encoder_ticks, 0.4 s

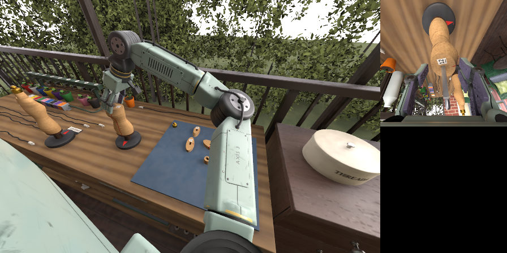R joints -13 105 -69 85 109 -81 1, 463 556 221, -20 47 -86, -97 -24 9, 62. Torso joints 568. Base. Camera 228 44 505, 64 40 -66, 53 -85 0
1899,3244,1264,3012,3287,1121,2064,62,568,0,0,2048

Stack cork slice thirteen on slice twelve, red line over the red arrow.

2014,3235,1304,3117,3321,1111,2067,62,568,0,0,2048
